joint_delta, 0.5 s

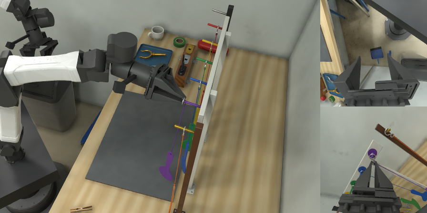R joints -31 15 70 10 115 -114, 468 -670 495, 55 -83 -8, -41 -18 -89, 9. L joints 35 8 117 42 71 75, 278 34 111, -1 -38 -92, -62 73 -30, 75. Camera 136 -1046 1080, 37 51 -78, 84 -54 4

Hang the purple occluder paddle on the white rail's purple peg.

R492548449505493497491
